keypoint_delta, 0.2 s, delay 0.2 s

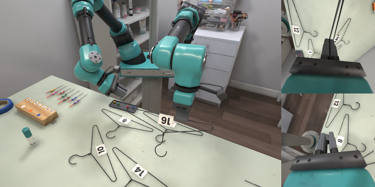R -90 469 663, 77 64 -2, -8 6 -99, 10. L 127 400 428, -3 99 -12, -40 -12 -91, 2. Camera 1409, -1 58 81, 100 2 0

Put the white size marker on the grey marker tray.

R510539579440554473433550483 L519557482513499493496500487
